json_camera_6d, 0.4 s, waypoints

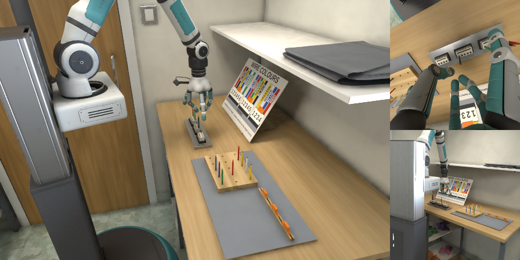R 22 -93 1177, 4 88 48, 90 -24 37, 15, tips 0 -15 146, 94 -31 143, 9 12 147, -10 13 146, -95 -31 142. Base. Camera 630, -4 -88 -48
{"arm": {"position": [0.022, -0.093, 1.177], "rotation": [-0.439, -0.411, 0.799, 0.897, -0.245, 0.367], "gripper": 0.015, "thumb": [0.000, -0.015, 0.146], "index": [0.094, -0.031, 0.143], "middle": [0.009, 0.012, 0.147], "ring": [-0.010, 0.013, 0.146], "little": [-0.095, -0.031, 0.142]}, "base": [0.000, 0.000, 0.000]}

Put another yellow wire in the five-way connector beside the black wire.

{"arm": {"position": [0.103, -0.023, 1.050], "rotation": [-0.279, -0.447, 0.850, 0.959, -0.165, 0.229], "gripper": 0.022, "thumb": [0.000, -0.018, 0.146], "index": [0.112, -0.036, 0.130], "middle": [0.012, 0.015, 0.147], "ring": [-0.011, 0.015, 0.146], "little": [-0.112, -0.036, 0.129]}, "base": [0.000, 0.000, 0.000]}
